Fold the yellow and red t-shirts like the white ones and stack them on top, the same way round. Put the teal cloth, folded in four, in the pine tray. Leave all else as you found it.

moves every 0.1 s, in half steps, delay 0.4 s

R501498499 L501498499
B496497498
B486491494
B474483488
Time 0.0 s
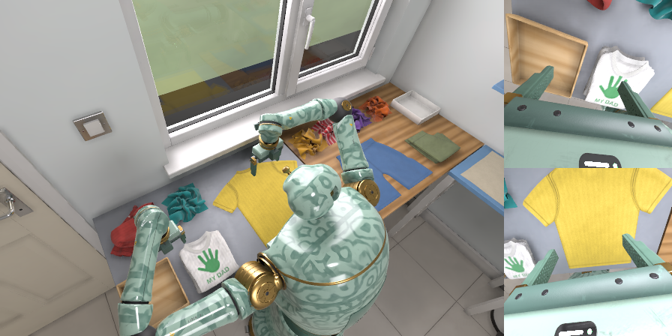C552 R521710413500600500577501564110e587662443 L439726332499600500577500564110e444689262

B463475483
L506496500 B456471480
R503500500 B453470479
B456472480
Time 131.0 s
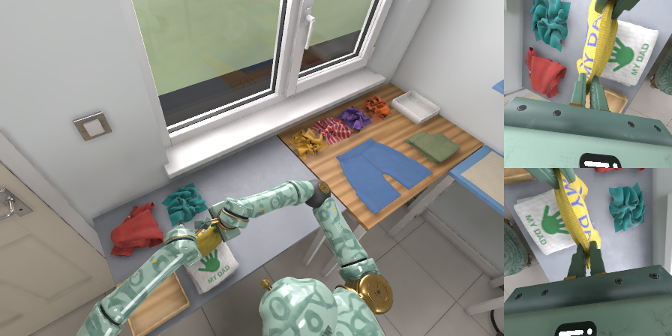C552 R477712349467591523453463580008e559682365 L458711333490591540558538427008e420676255

R495480509503500503500 L495480509504500501500
R497486506 L497486506
hold
hold
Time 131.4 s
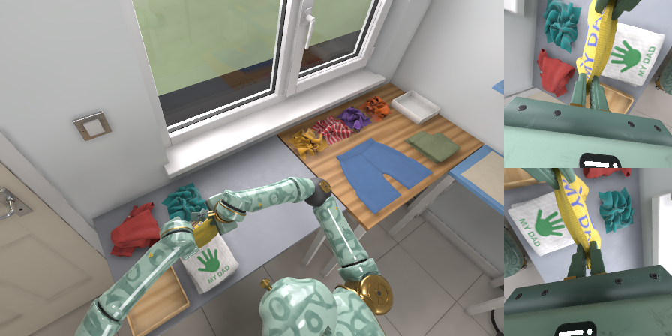C552 R475705352465590526454459579008e558678363 L456704337488590542557541428008e421673256

hold
hold
hold
R496500504 L496498504
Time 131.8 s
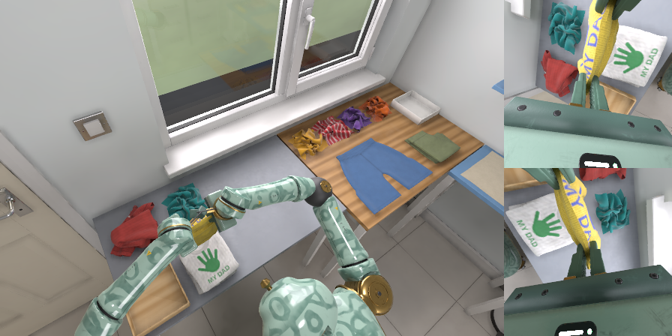C552 R474703353464589527454458578008e558676363 L455702338488589543556542429008e422672256

R492500512503502500500 L492498512501498501500
R490500517 L490500517
R488498519503500503500 L488500519503500503500
R488500522503500503500 L485500522503500503500
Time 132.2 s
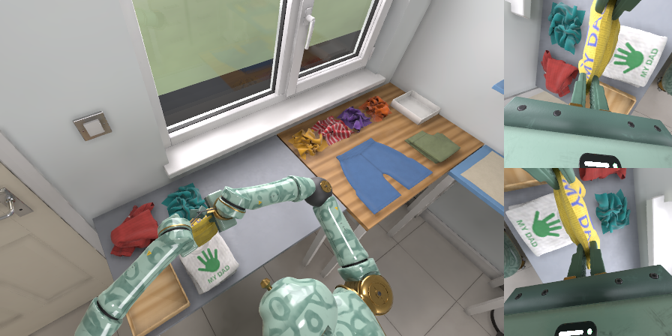C552 R474703353464589527454458578008e558677363 L455702338488589543556542429008e422672256

R486502525506500503500 L484502523504498504500
R484504523506502503500 L484504523504498504500
R485506522504502504500 L485506522504500504500
R488508519504500504500 L488508519506500503500
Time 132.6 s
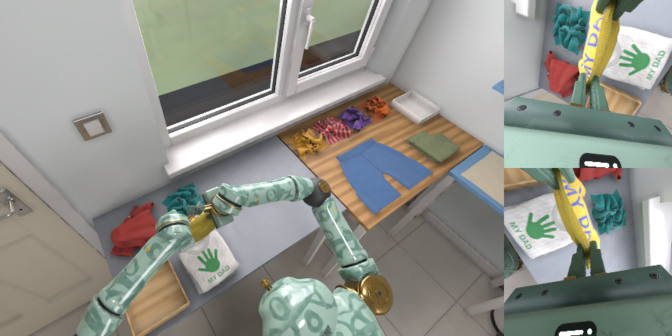C552 R472703357464589528455457578008e557677362 L452702342487589544556543430008e422673258

R491510516506500503500 L491510516506498503500
R493512510506502503500 L495510509504498504500
R496516504504502504500 L497516503504498504500
R500524500504500504500 L500526500506500503500
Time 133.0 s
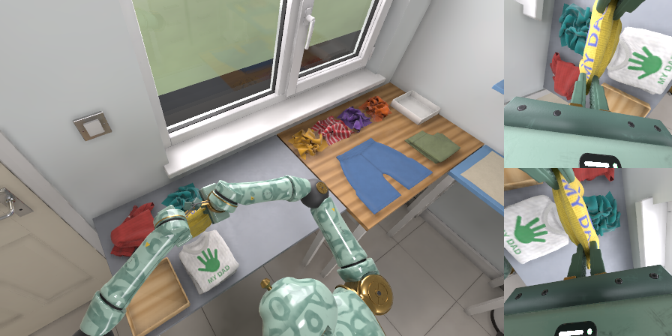C552 R468705362462587531456454577008e556678362 L449704347484587546556546431008e422675261

R501532499504500504500 L501532499506500503500
R504530496506502503500 L503530494504500504500
R508524491506502503500 L507524490504498504500
R513516482 L512516481
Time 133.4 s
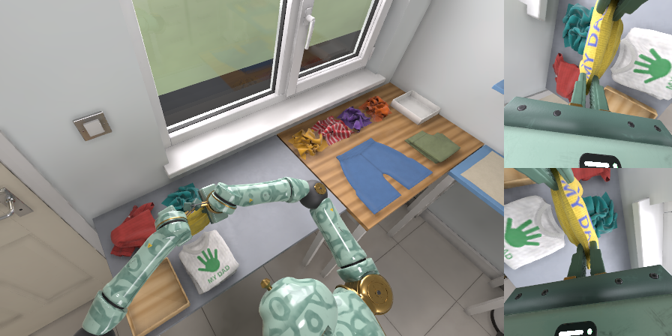C552 R467708364461585534458450576008e556680363 L448707349482585549556550434008e422678261

R517514475503500503500 L517514472504500501500
R520512469503500503500 L520512469503500503500
R520512469504502501500 L520512469503500503500
R519510474 L519510474
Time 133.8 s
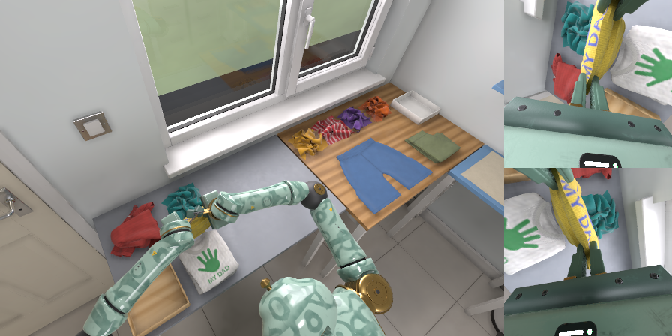C552 R468714363459583537459447574008e557684364 L448713347480583552555553436008e420682260

R517510475501500501500 L517510475
R516508477 L516510477
R517508478 L516508477501500501500
R513508480 L513506480
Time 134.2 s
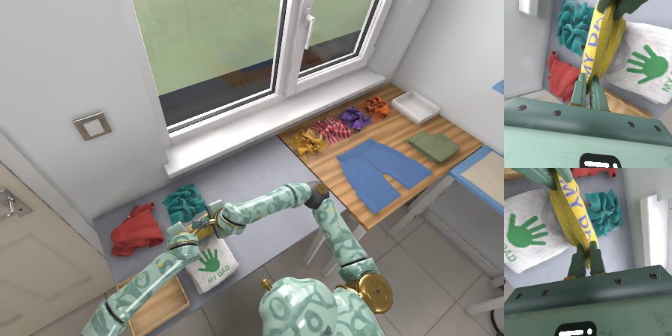C552 R472717357458582539460445573008e559686365 L452716342478582554554556437008e419682257

R512506481503500500500 L512506481
R511504485 L509506484
R508502488 L508502488
L505500494
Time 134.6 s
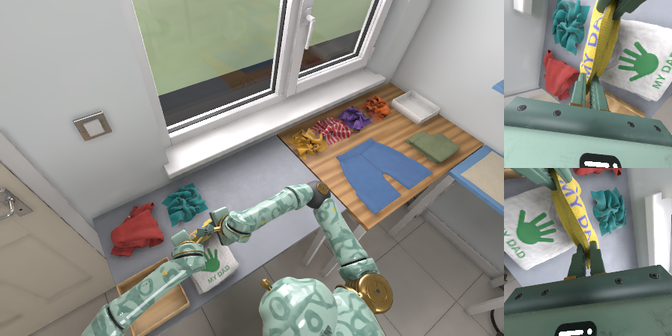C552 R475719352457582539461444573008e560686366 L456718337478581554554556437008e418682255

R503500497 L503500497
hold
hold
hold
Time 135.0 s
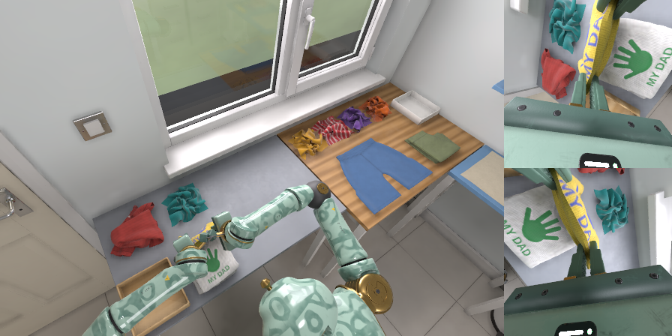C552 R477720350457581540461443572008e560686366 L457719334478581554554557437008e418682254

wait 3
R504502496 L504500493
R507504490 L507504490
R509508487 L511508485
R510512483 L512512484
R512514481500502503500 L513514480
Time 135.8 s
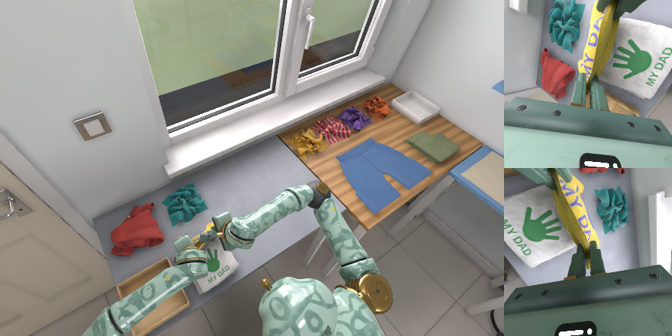C552 R477720350457581540460444572008e560686366 L458719334478581554554556437008e418682254

R515516478 L515516478
R515520478 L516520477
R516522477 L516522477
R516524477 L514524475
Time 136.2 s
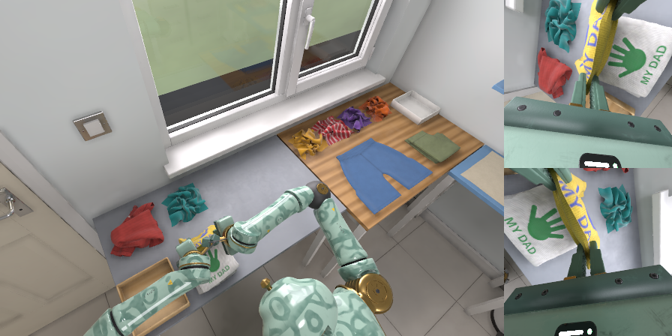C552 R479723347457581540461443572008e560687366 L460722331478581554554557437008e417682254

R516526477 L516526474
R516530477 L517530475
R516532477 L516532477
R515532478 L515534478
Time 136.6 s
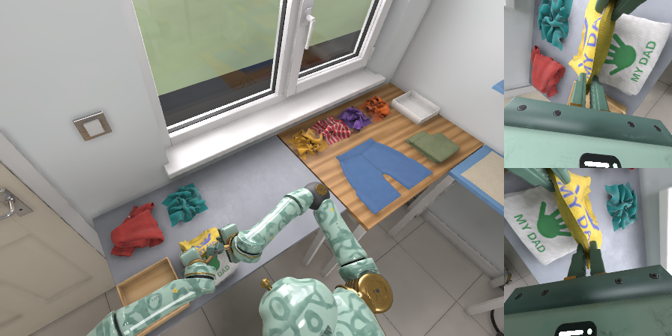C552 R482727342457581540462443573008e560689367 L463726327478581554554557437008e417683253

R513532480 L513532480
R510532483 L510532483
R509532484 L509532484
R506530487 L508530488
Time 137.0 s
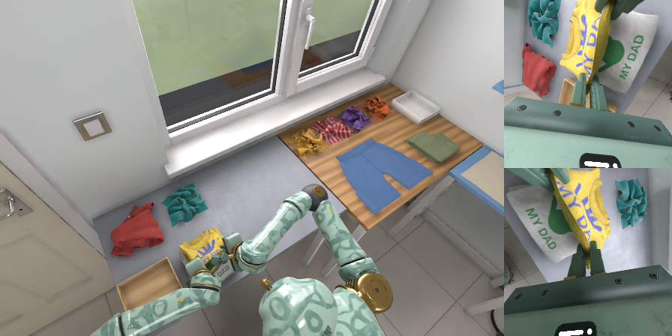C552 R485734338457581540462443573008e560692367 L466733322478581554554557438008e417685254

R507528490 L507528490
R507526493 L507526493
R505524494 L505524494
R503520494e497502500 L503520497
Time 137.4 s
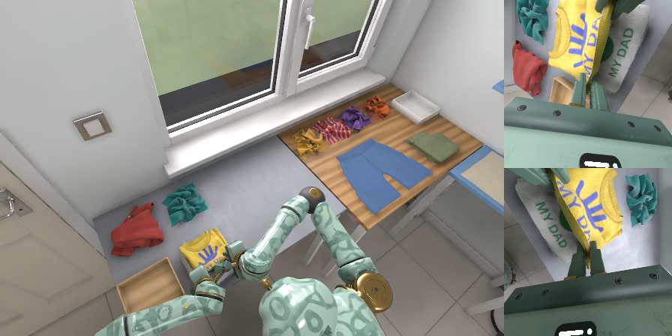C552 R487741334457581540462443573008e558695367 L468740319478581554554557438008e416688255

R501514496e497496500 L503516497
R503508497e500496500
hold
hold
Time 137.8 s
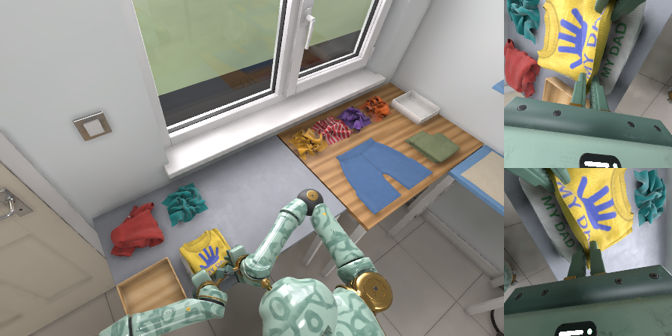C552 R488746333457581540461443573008e558699366 L469745318478581554554557437008e417692256

R500498500
hold
hold
R501500496493498496510 L502500491494502495510
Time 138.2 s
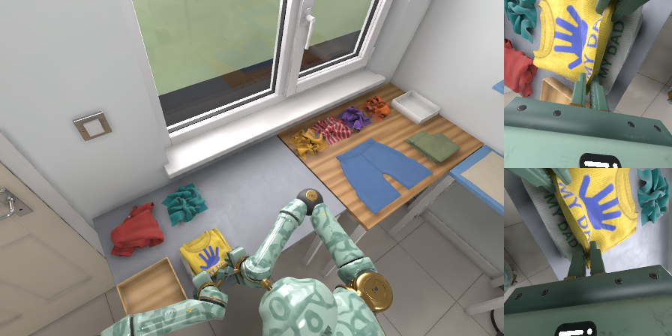C552 R489748332457581540462443573008e557698366 L470747317478581554554557437008e417694257

R504502493484496488520 L506502487485502489520
R508502488478494485500 L508504485478504485500
R511500485474494484506 L511502485475506483506
R512498481472494483500 L513498480474506481500
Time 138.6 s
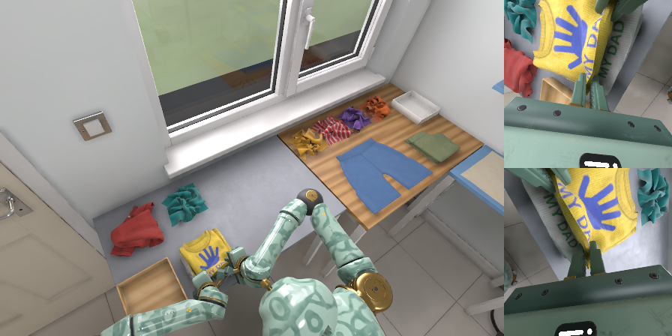C552 R489748332457581540461444573008e557698366 L470747317478581554554556437011e417694257

R516494477472494480500 L516492477471504482500
R519490474474494481500 L517488475471504482500
R517486475472494483500 L517484475474506481500
R515478478475496483500 L512478478477506484500
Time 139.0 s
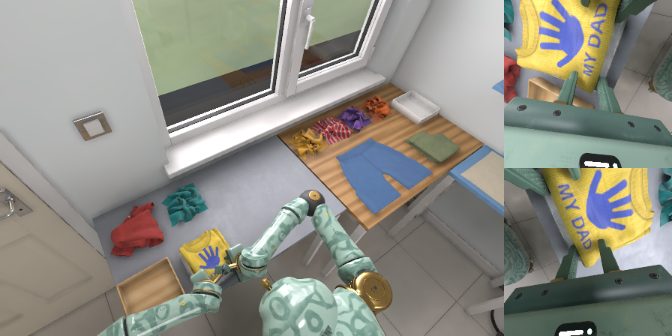C552 R490748330465591524453461579034e560701367 L471748314490591541557539428034e416693254

R512468484478496485500 L509468484478504485503
R505450494481496488500 L504450493481502488500
R499436504485496489500 L497434506484502491500
R487428520491498492500 L485428522490502493500
